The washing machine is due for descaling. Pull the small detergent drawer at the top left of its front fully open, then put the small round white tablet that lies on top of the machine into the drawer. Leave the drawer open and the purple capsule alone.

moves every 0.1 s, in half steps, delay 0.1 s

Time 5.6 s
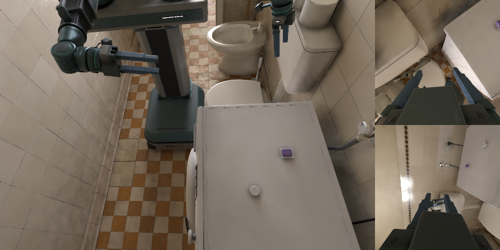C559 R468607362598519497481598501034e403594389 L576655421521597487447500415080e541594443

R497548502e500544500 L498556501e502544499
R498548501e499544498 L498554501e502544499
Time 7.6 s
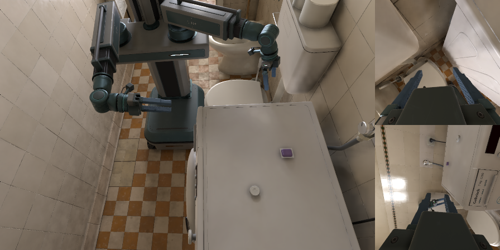C559 R468656362598519497481598501034e402644389 L576705421521597487447500415080e541644443

R498546501e500544500 L500552500e502544499
R498548501e499544498 L501554502e502544499
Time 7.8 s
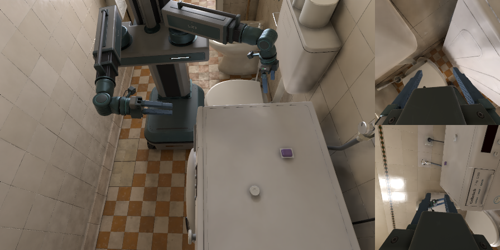C559 R468662362598519497481598501034e402650389 L576710421521597487447500415080e541650443

R498550501e499546498 L500556503e502546499
R498548501e500544500 L498554501e500544500
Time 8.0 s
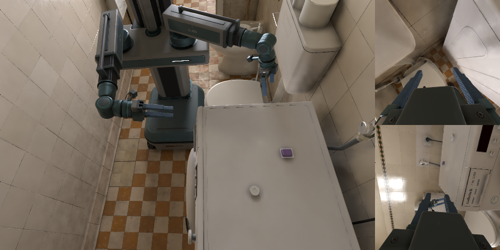C559 R468667362598519497481598501034e402655389 L576715421521597487447500415080e541655443

R498546501e499546498 L498554501e500546500
R498546501e500544500 L498552501e500544500
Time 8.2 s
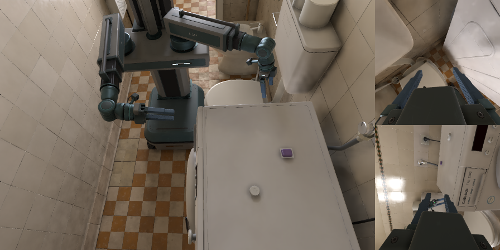C559 R468672362598519497481598501034e402660389 L576720421521597487447500415080e541660443

R498544501e500544500 L498548501e498544501
R498538501e499544498 L498544501e497544502
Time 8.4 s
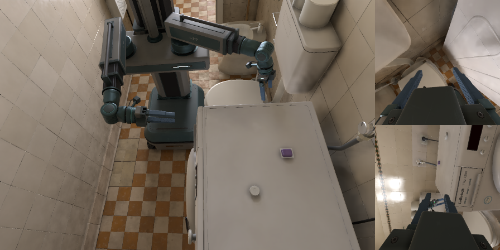C559 R468676362598519497481598501034e402665389 L576725421521597487447500415080e541665443

R498530501e499540498 L500536500e497540502
R498524501e500528500 L500524500e498528501
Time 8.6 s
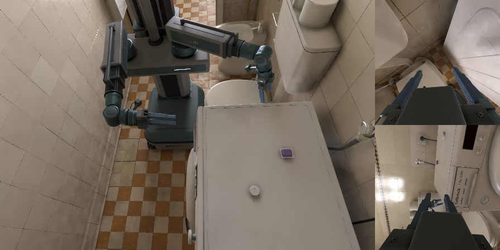C559 R468681362598518497482598501034e402669389 L576730421522597487447500415080e540669443

R498516501e500518500 L498514501e500518500
R498508501e500510500 L498508501e500510500
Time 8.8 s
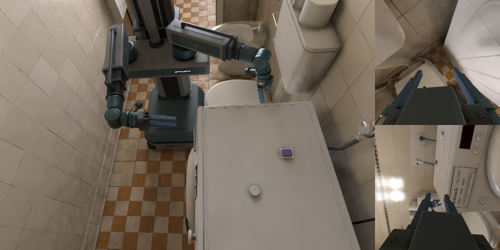C559 R468684362598517497483599501034e402673389 L576733421522597486447500415080e540673443

hold
hold
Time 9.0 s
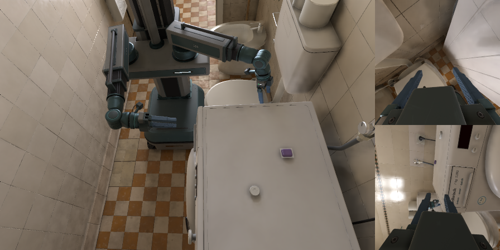C559 R468685362598517497483599501034e402674389 L576735421522597486447500415080e540674443

hold
R500502503 L498502501
R500512503e500514500 L498512501e500514500
